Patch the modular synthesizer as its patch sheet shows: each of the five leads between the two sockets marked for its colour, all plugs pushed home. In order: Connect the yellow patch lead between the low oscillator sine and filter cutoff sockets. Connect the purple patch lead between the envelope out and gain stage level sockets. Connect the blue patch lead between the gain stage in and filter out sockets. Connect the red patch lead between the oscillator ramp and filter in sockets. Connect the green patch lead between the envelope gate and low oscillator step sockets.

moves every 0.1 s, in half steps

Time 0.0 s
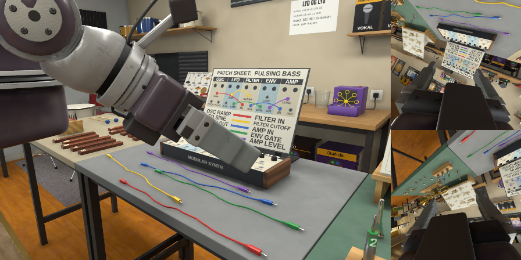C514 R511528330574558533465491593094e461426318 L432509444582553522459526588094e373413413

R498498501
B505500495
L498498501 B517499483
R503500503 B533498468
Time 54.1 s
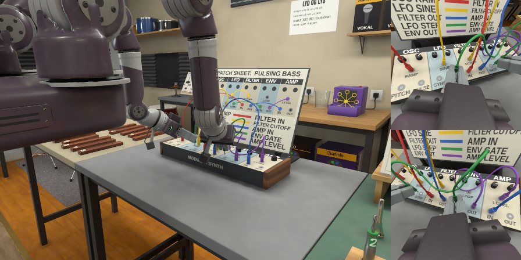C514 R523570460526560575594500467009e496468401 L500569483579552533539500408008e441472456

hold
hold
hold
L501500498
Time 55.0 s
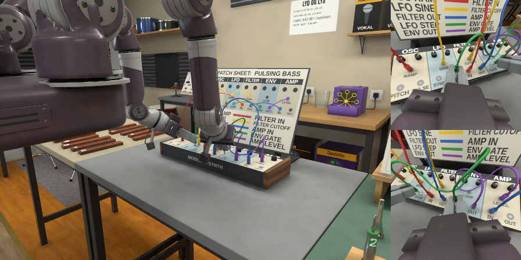C514 R523570460526560576595500467009e496469402 L500569482579552533539500408008e442473455

R503512500 L498512499
R498508499 L498510499
R498508499 L498508499
R498508499 L498506499
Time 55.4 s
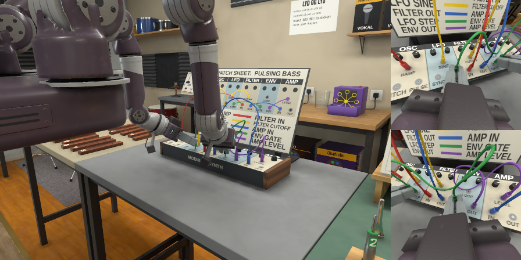C514 R523573461526560576595500467009e497471402 L500572482579552533539500408008e442475456

L498504499
L498504499500500500500
hold
R498502499
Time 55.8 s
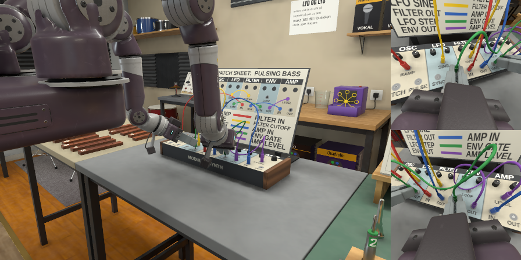C514 R523573461526560576595500467009e497472402 L500572482579551533539500408008e442476456

hold
R498508499 L497508498
R498516496 L497516498
R498520496 L497522498
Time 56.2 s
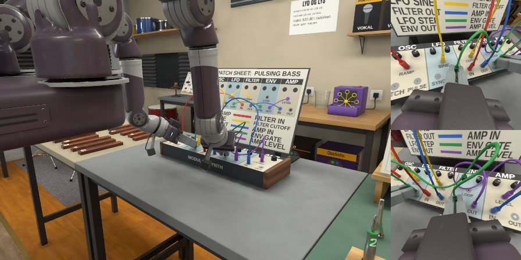C514 R523575461526559576595500468009e497473402 L500574482580550534539500408008e442477456

R498520496 L495522496
R498520496
L497516498
R497504498 L497504498
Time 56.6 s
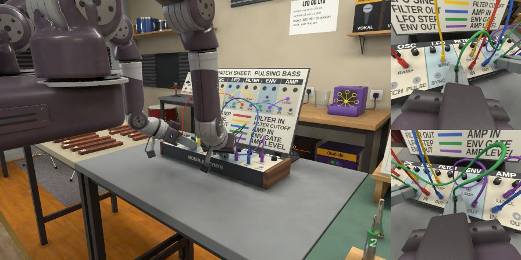C514 R523576460526559577595500467009e498475402 L500575482580550534539500408008e442479456

R498498499 L498498499
hold
L498500499
R498500499
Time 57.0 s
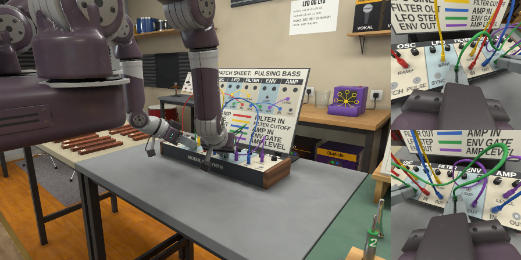C514 R523576460526560576595500467009e497474402 L500575482579551533539500408008e442478456

hold
hold
R498500499499500502510 L498500499500500500510
R498500499499500502507 L498500499500500500507
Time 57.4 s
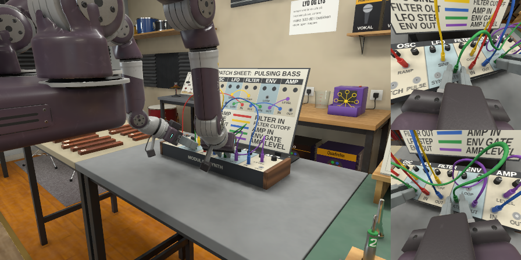C514 R523576460526560575595501467016e497474402 L500575482579551533539500408018e442478456

hold
hold
R496494492 L494494495
R490486474 L474486488
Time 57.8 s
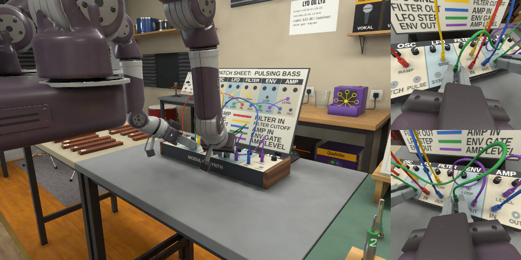C514 R523576459526561575595501467016e497474402 L499575482579551533539500408015e442478456

R483474454 L455476480
R474458432501500498500 L434460471
R469448420501500498540 L421446464500500500540
R470438418500500500540 L419436465500500500540
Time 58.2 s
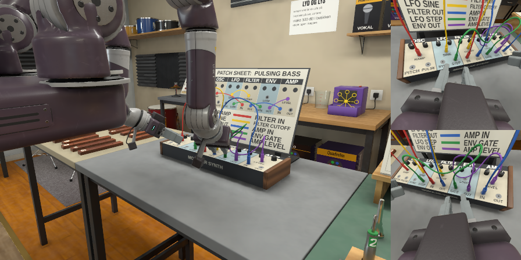C514 R518566444526561575594500467039e497464395 L484565475579552533539500408048e437469455

R472436428500500500536 L428436469501500498527
R477442442 L443444476
R485456461 L461458482
R492478481 L481476492
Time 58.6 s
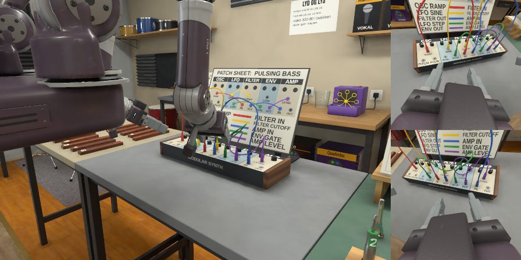C514 R514555433526561575594500467060e496452386 L473555470579551533539500408060e430457454

hold
R500498500
hold
hold
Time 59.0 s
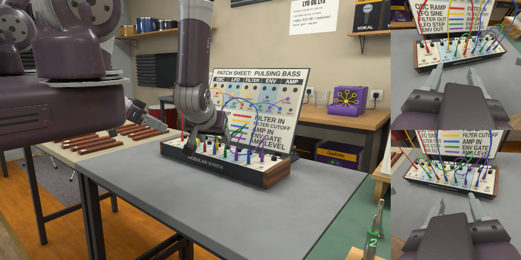C514 R514555433526561575595500467060e495451386 L473554471579551533539500408060e429457454

hold
hold
hold
hold
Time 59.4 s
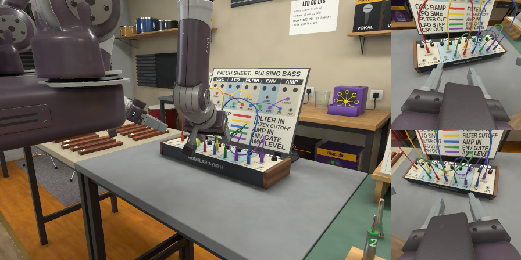C514 R514555433526561575595500467060e495451385 L473554471579551533539500408060e429457454

hold
hold
hold
hold
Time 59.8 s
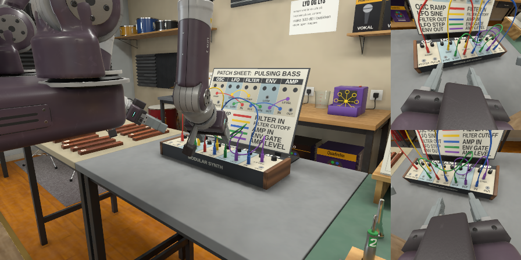C514 R514555433526561575594500467060e495451385 L473554471579551533539500408060e429457454

done
